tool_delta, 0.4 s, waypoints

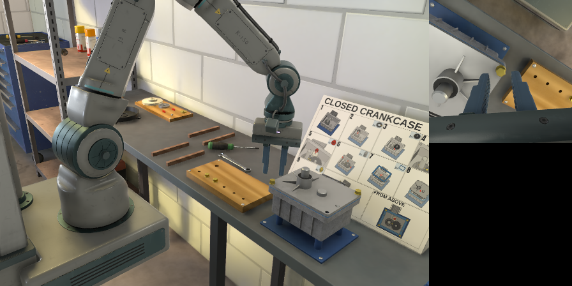R 152 417 797, 0 100 0, -97 0 24, 27. Base. Camera 582, 1 40 92, 100 -2 0

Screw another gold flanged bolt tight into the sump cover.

R483521504500500455500 B500500500
